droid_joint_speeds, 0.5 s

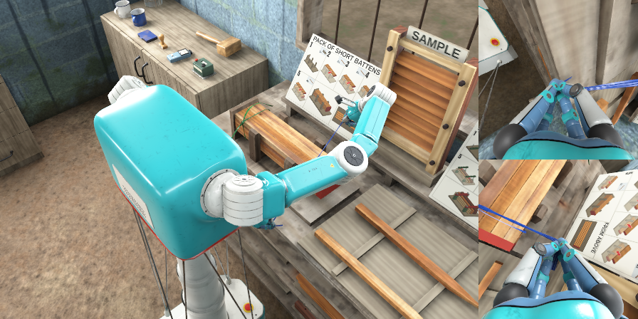R joints 74 24 -45 42 91 -76 33, 635 -88 1107, 9 57 -82, 99 -15 0, 0, tips 0 -2 123, 6 0 128, 0 4 127, -6 0 125. L joints 42 -3 -94 86 9 -81 -44, 278 -94 825, 48 -15 -86, 79 49 36, 0, tips 0 4 124, 5 0 127, 0 -5 127, -5 0 127. Torso joints 591. Base. Camera -320 -792 2093, 40 58 -71, 79 -62 -6

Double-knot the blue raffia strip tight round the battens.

[0.05, -0.04, 0.01, -0.12, 0.01, -0.01, -0.06, 1.00, 0.000, 0.000, 0.000, 0.000, 0.000, 0.000, 0.000, 0.000, 0.000, 0.000, 0.000, 0.000, -0.01, 0.00, -0.01, 0.00, -0.01, 0.00, 0.01, 1.00, 0.000, 0.000, 0.000, 0.000, 0.000, 0.000, 0.000, 0.000, 0.000, 0.000, 0.000, 0.000, 0.000, 0.000, 0.000, 0.000]
